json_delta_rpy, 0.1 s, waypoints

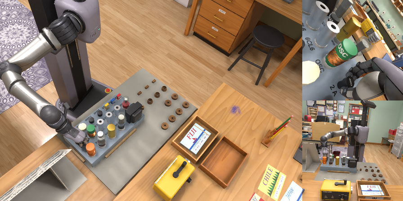R 350 -481 92, -1 0 -100, 100 6 -1, 19, tips 12 23 105, 20 55 105, 5 55 106, -8 34 55. Base. Camera 723 -790 1089, -17 54 -82, 89 44 11

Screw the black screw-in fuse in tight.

{"arm": {"position": {"x": 1.6, "y": -0.4, "z": 0.5}, "rotation": {"roll": 0.0, "pitch": -0.7, "yaw": 8.0}, "grip": 0.04, "thumb": {"thumb_x": 0.0, "thumb_y": 1.0, "thumb_z": 0.0}, "index": {"index_x": -0.1, "index_y": -1.9, "index_z": -0.2}, "middle": {"middle_x": 0.0, "middle_y": -6.0, "middle_z": 0.0}, "ring": {"ring_x": 0.0, "ring_y": 0.1, "ring_z": 0.5}}, "base": {"forward": 0.0, "left": -0.1, "turn_left": 0.0}}
